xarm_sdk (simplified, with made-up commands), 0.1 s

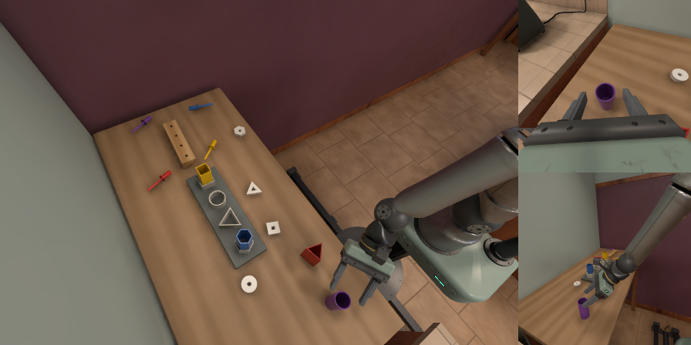R 471 -35 106, 66 39 -64, 51 -86 0, 66. Base. Camera 731 -121 788, -32 -40 -86, -84 53 6
arm.set_servo_cartesian([471.5, -35.4, 106.2, 180.0, -49.9, 30.5])
arm.set_gripper_position(513)
base.move(0.0, 0.0, 0.0)

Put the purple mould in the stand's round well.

arm.set_servo_cartesian([480.6, -31.1, 90.2, 179.9, -49.9, 30.4])
